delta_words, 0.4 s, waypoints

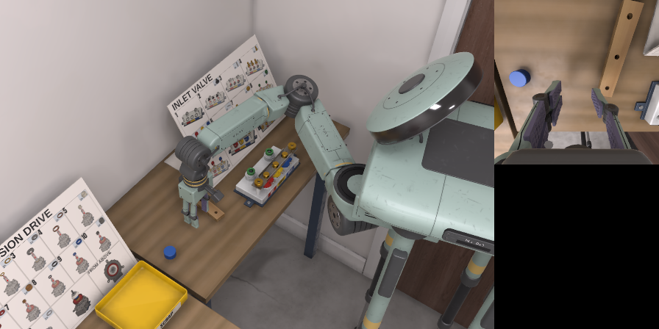R -113 1344 1012, 1 100 0, 58 0 82, 48. Base. Camera 2178, 1 75 66, 100 -2 0

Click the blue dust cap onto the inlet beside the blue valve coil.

R left 77 down 20 near 89 tipaway 0 B500500500
